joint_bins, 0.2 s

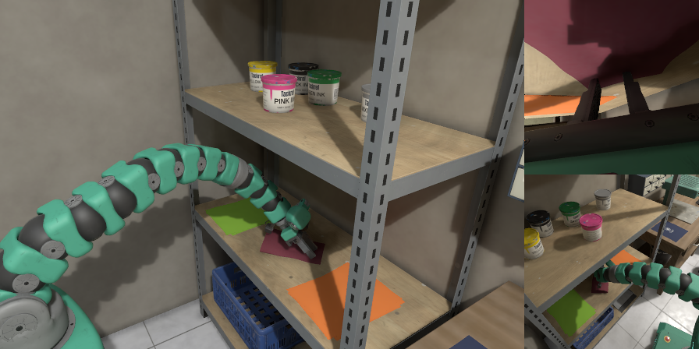R joints 9 24 -8 13 -45 16 96, 796 -148 582, 31 -56 -76, 87 49 0, 32. Torso joints 85. Camera -44 -738 1317, 65 63 -42, 70 -72 0

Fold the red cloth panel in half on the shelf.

128 128 128 128 128 128 128 73 128
